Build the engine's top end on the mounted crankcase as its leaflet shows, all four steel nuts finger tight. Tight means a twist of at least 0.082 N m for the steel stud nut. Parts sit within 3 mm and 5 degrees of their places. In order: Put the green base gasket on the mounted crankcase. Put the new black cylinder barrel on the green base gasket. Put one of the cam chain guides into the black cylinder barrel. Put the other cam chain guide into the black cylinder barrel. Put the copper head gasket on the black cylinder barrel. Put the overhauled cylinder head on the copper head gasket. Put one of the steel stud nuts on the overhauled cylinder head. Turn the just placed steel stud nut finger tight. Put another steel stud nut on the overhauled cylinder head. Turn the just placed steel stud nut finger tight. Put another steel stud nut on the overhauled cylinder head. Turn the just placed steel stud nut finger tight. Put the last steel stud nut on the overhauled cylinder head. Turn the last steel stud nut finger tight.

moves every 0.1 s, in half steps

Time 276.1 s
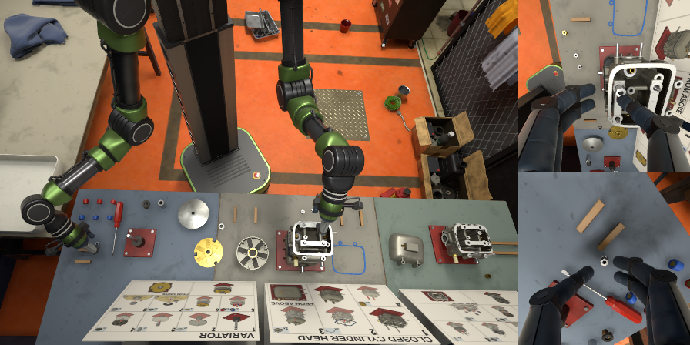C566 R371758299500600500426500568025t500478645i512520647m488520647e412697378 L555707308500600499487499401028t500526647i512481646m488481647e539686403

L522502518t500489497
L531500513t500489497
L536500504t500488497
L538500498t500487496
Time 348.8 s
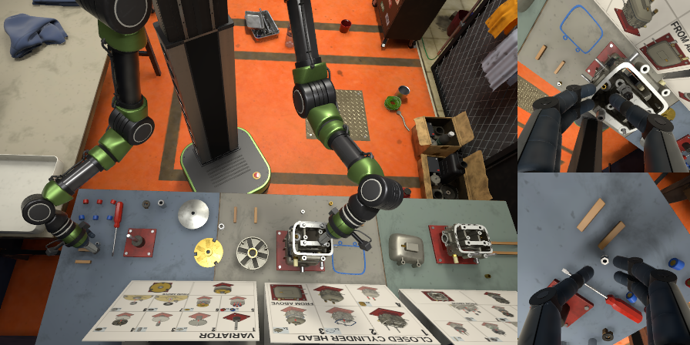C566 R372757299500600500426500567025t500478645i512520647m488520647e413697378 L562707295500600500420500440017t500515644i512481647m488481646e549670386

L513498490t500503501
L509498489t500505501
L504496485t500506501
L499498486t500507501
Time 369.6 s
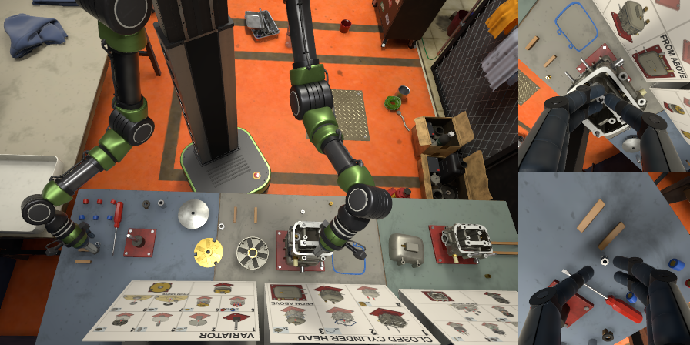C566 R371757299500600500426500567025t500478645i512520647m488520647e412697378 L556707289501600500423501436000t500509644i512493646m488492645e546668383

L499496507500624503500
L501496508500622503500
L501496508500620503500
L502496507502610501500
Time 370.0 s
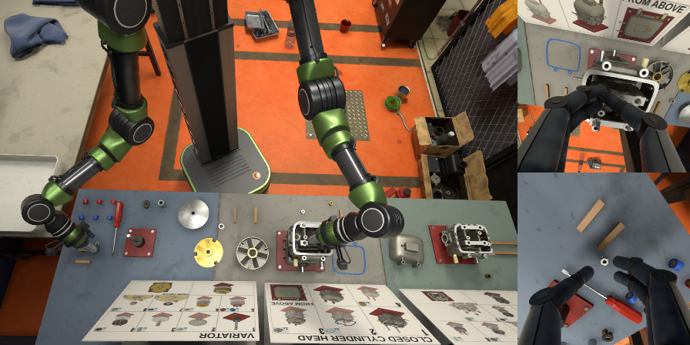C566 R371757299500600500426500567025t500478645i512520647m488520647e412697378 L556708289501600500400501503000t500509644i512493646m488492645e549655374

L502496507502576501500
hold
hold
L502496507500504500500
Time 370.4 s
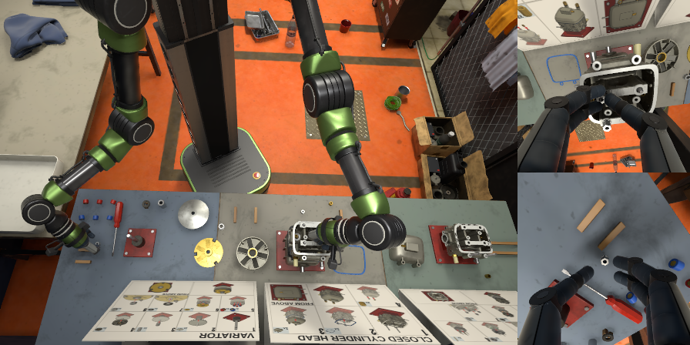C566 R371757299500600500426500567025t500478645i512520647m488520647e413697378 L556708290500600500404500528000t500509644i512494645m488492645e550643368

hold
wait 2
Lt500493497i500504498m500503498
Lt500500499i500498500m500497500
Lt500507501i500491501m500492501
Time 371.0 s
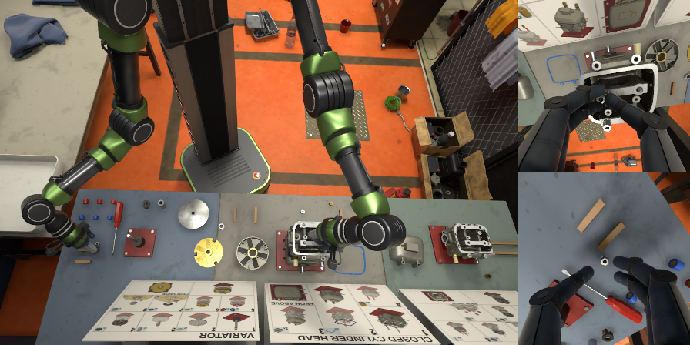C566 R371757299500600500426500567025t500478645i512520647m488520647e413697378 L556707290500600500404500528001t500510644i512493646m488491645e550643368

L502496504t500509501i500490501m500491501
Lt500509501i500490501m500491501
Lt500504501i500495501m500496501
Lt500501500i500499500
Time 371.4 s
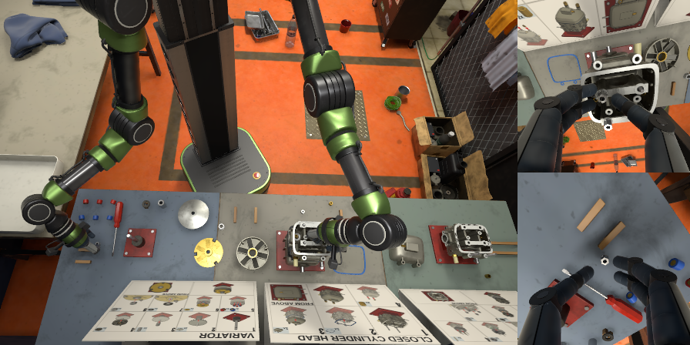C566 R372757299500600500426500567025t500478645i512520647m488520647e413697378 L556707290500600500404500528020t500519646i512482647m488482647e550643368

hold
L501498506500474500500
L500498503500434500500
L500500503500400500500
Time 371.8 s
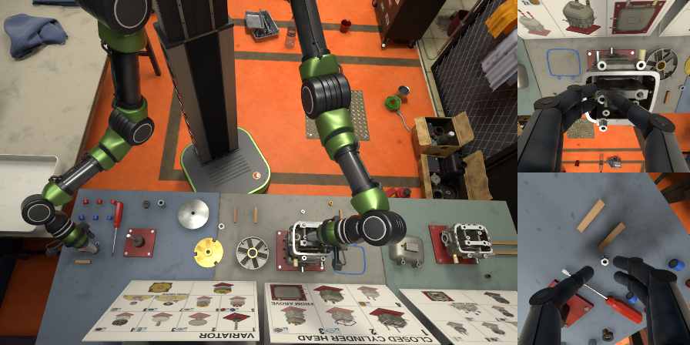C566 R371757299500600500426500567025t500478645i512520647m488520647e413697378 L556707289501600501400501506019t500519645i512482647m488482647e550648370

L500498503499384502500
L500498503499380502500
L500498503497378500500
L499498502497378500500
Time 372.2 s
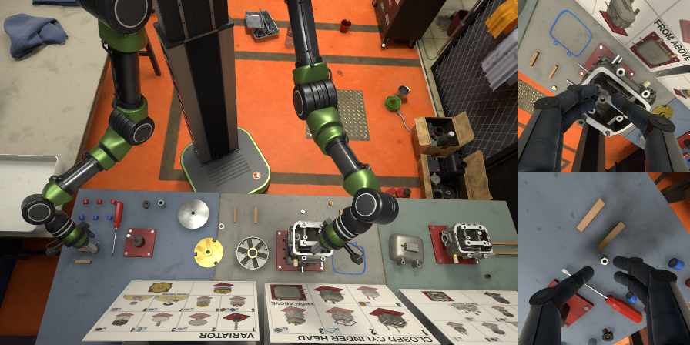C566 R371757299500600500426500567025t500478645i512520647m488520647e412697378 L556707289501600501421501439019t500519645i512482647m488482647e548665380

L500498500497378500500
L502498501499378502500
L504498501499380502500
L502498501497404500500
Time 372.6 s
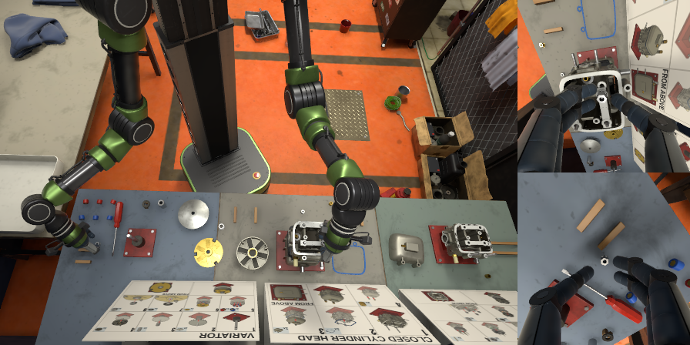C566 R371757299500600500426500567025t500478645i512520647m488520647e412697378 L557707289499600501481501402019t500519645i512482647m488482647e542673387

L502498501498444499500
hold
hold
hold
Lt500499500i500501500m500501500
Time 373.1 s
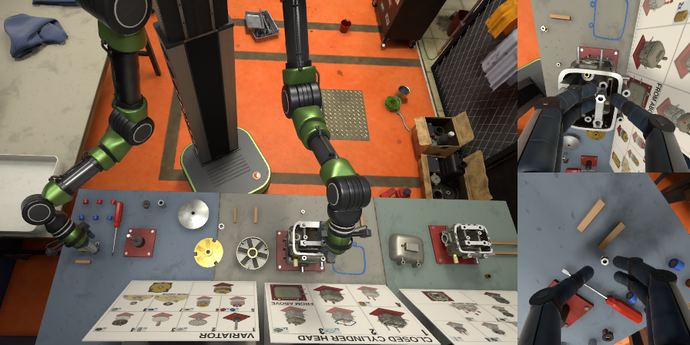C566 R371757299500600500426500567025t500478645i512520647m488520647e412697378 L557707288500600500498500400019t500519645i512482647m488482647e540674388

Lt500495500i500505500m500506500
Li500505500
Lt500495500i500505500m500506500
Lt500495500i500505500m500506500
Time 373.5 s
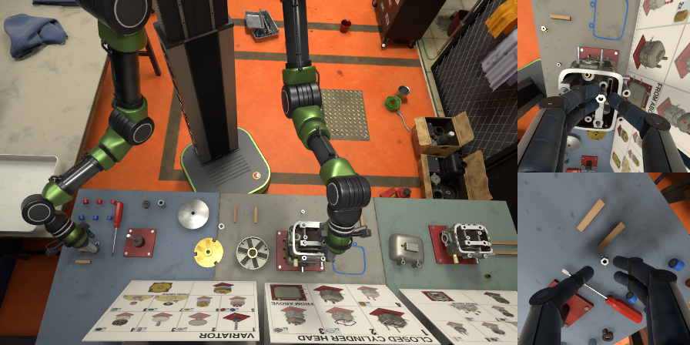C566 R371757299500600500426500567025t500478645i512520647m488520647e412697378 L557707289500600500498500400008t500513645i512488647m488488647e540674388

Lt500495500i500505500m500506500
Lt500495500i500506500m500501499
Lt500498499i500502499m500504498
Lt500494497i500504498m500507497
Lt500493496i500505497m500509497
Lm500508497
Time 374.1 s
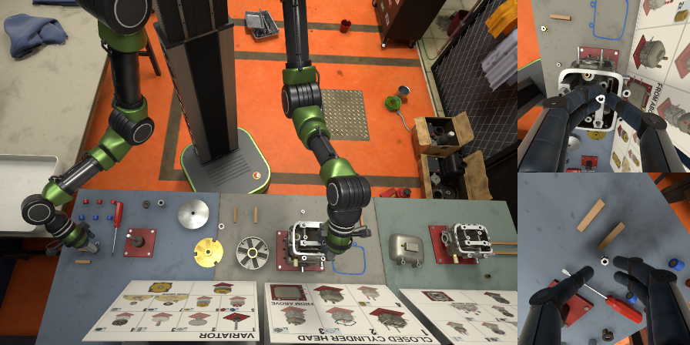C566 R371757299500600500426500567025t500478645i512520647m488520647e412697378 L557707288500600500497500400002t500510645i512491647m488490647e540674388

Lt500493497i500506497
hold
L499498504500524500500
L499498504500564500500
L499498504500598500500
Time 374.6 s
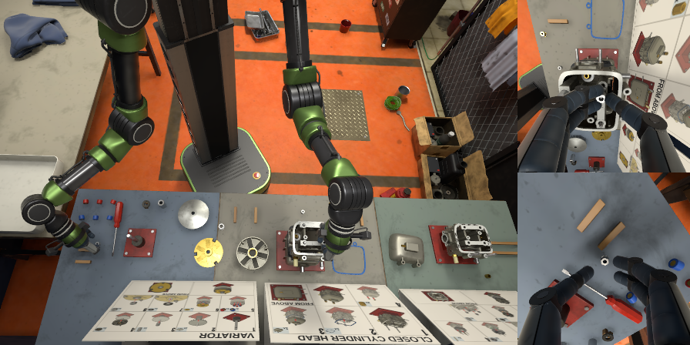C566 R371757299500600500426500567025t500478645i512520647m488520647e412697378 L556707289500600501484501401002t500510645i512492646m488491647e541674388

L498498506500616500500
L498496506499622502500t500491496i500506498m500508497
L498496506499624502500t500490496i500507498m500509497
L499496507500624503500
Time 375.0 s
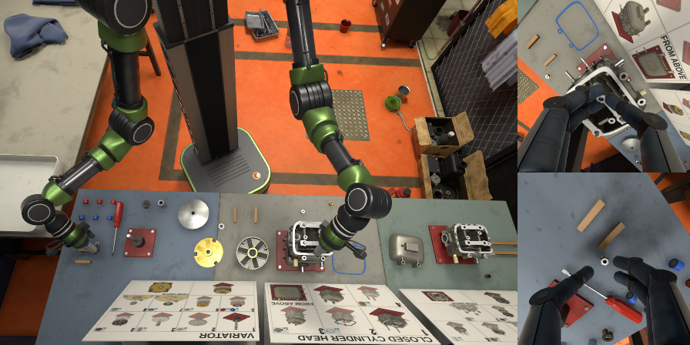C566 R371757299500600500426500567025t500478645i512520647m488520647e412697378 L556707289501600501424501435001t500510645i512492646m488492646e546667382

L499496507500622503500
L501496508500622503500
L502498507500620503500
L502496507502598501500
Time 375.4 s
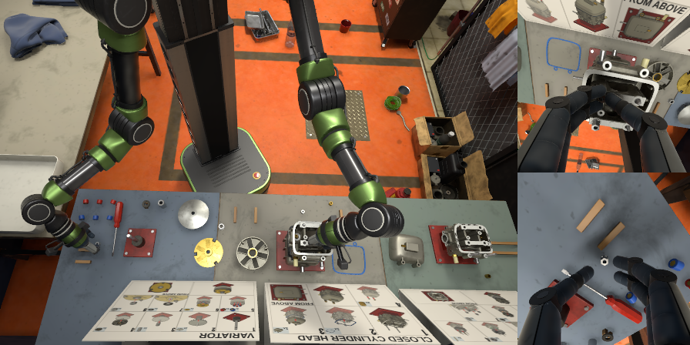C566 R371757299500600500426500567025t500478645i512520647m488520647e412697378 L556707289501600500400501502000t500510645i512495645m488492647e550652373

L501496506502560501500
hold
hold
hold
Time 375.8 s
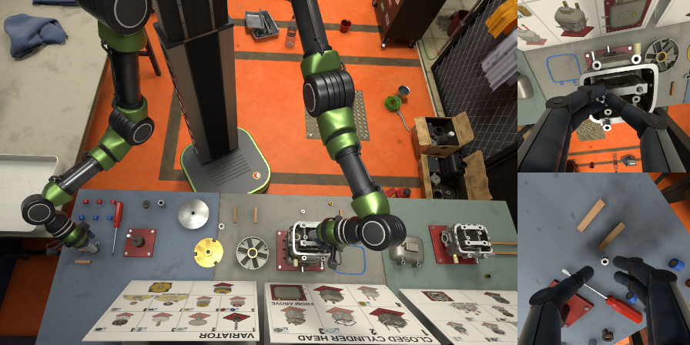C566 R371757299500600500426500567025t500478645i512520647m488520647e413697378 L556707290500600501404500528000t500510645i512495645m488493646e550643368

hold
Lt500492496i500503498m500506497
Lt500499499i500497500m500499499
Lt500506500i500490501m500492500
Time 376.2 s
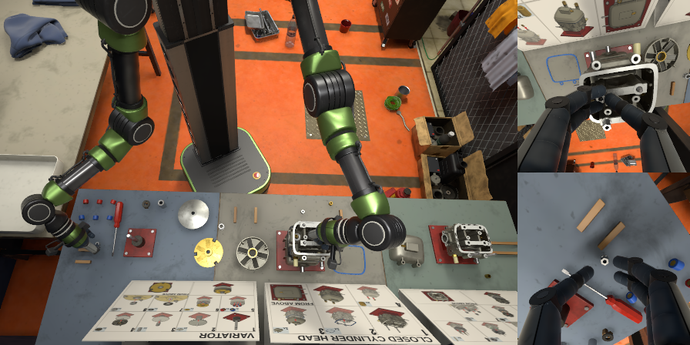C566 R371757299500600500426500567025t500478645i512520647m488520647e413697378 L555707290500600501404500528000t500510645i512494645m488492646e550642368

Lt500509500i500489501m500490500
Lt500509501i500488502m500491501
Lt500505501i500493501
Li500498500m500498500
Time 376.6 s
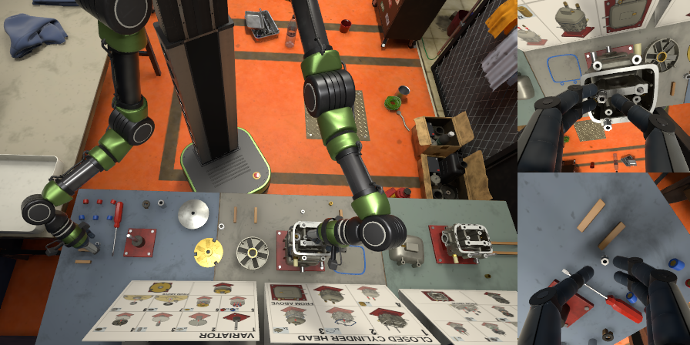C566 R371757299500600500426500567025t500478645i512520647m488520647e413697378 L556707289500600501404500528019t500519645i512482647m488482647e550642368

Lt500499500
L501498506500478500500t500499500
L502498504498440499500
L502500504498404499500
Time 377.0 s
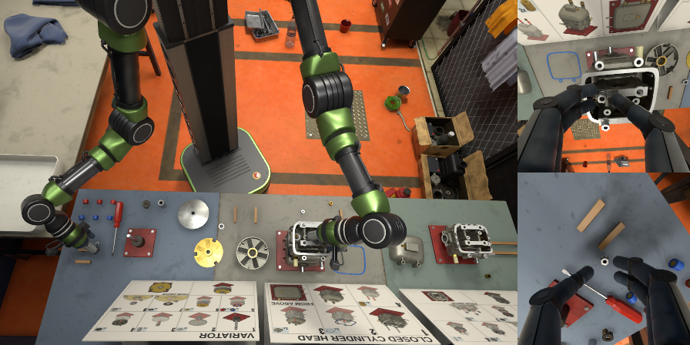C566 R371757299500600500426500567025t500478645i512520647m488520647e413697378 L556707289501600501401501515019t500519646i512482646m488482646e550647370

L500498503499386502500
L499498502499380502500
L499498502499378502500
L499498502499378502500
